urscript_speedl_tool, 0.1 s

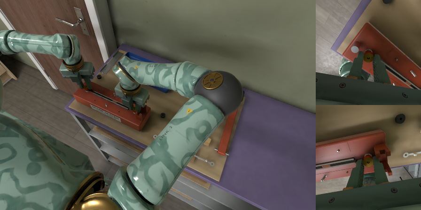R -82 636 383, 0 100 -1, 91 -1 -42, 21. L -296 638 491, -1 100 0, 100 1 -1, 21. Base. Camera 739, 1 85 53, 100 -1 0

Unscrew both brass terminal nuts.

speedl(in_tool([-0.002, 0.004, 0.000, 0.00, 0.01, -2.08]), a=5) # right
rq_move(255) # right
speedl(in_tool([0.006, 0.001, -0.010, 0.02, 0.05, -2.27]), a=5) # left
rq_move(255) # left
set_base([0.000, 0.000, 0.00])
